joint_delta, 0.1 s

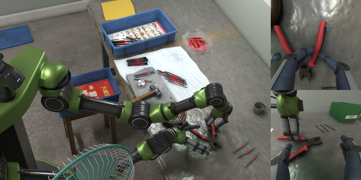R joints -41 56 66 37 -62 65, 706 367 62, 79 50 -36, 57 -81 12, 126, tips 0 -75 146, 12 74 147, -12 74 147. L joints 21 69 56 -11 -96 -164, 727 484 19, -14 -9 -99, 74 65 -17, 12, tips 0 14 145, 12 -12 146, -12 -17 147. Torso joints 166. Camera 922 -712 1481, -31 62 -72, 90 44 0

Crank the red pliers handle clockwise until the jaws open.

Rt500500500i500500500m500500500 L500503491498509500488t500487495i500510496m500511496
